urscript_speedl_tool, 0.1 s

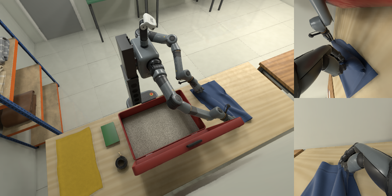R 680 1110 465, 74 58 33, 41 -1 -91, 0, tips 16 52 119, 24 56 124, 6 58 124, -13 54 121. L 432 1109 772, 61 75 26, -40 0 92, 0, tips 18 -46 120, 25 -63 125, 6 -60 125, -13 -54 121. Base. Camera 1172, -3 85 53, 100 4 0

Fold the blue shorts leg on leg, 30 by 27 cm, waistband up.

speedl(in_tool([0.002, -0.003, -0.006, 0.01, -0.08, 0.01]), a=5) # right
rq_move(233) # right
set_thumb([0.002, -0.067, 0.014]) # right
set_index([0.005, 0.039, 0.011]) # right
set_middle([0.000, 0.026, 0.009]) # right
set_ring([-0.006, 0.024, 0.000]) # right
speedl(in_tool([0.000, 0.000, 0.000, 0.00, 0.00, 0.00]), a=5) # left
rq_move(255) # left
set_thumb([-0.010, 0.126, 0.045]) # left
set_index([0.005, -0.075, 0.025]) # left
set_middle([0.000, -0.040, 0.015]) # left
set_ring([-0.005, -0.036, 0.000]) # left
set_base([0.000, 0.000, 0.00])
